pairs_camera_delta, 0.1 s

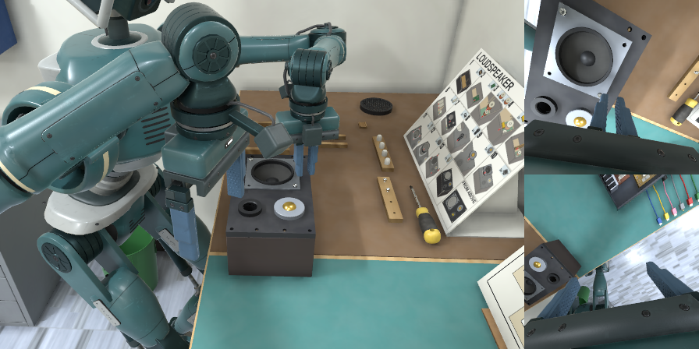R -57 49 539, 0 82 57, -38 53 -76, 110. L 85 -12 900, 1 82 57, 98 -12 14, 14. Base. Camera 656, 0 -82 -57

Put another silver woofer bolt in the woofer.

R: position x=+0 y=+0 z=+0 | L: position x=+27 y=-3 z=+15 rotation rx=+0.0 ry=-19.8 rz=-13.6 grip=+6 | base forward=+0 left=+0 turn_left=+0.0
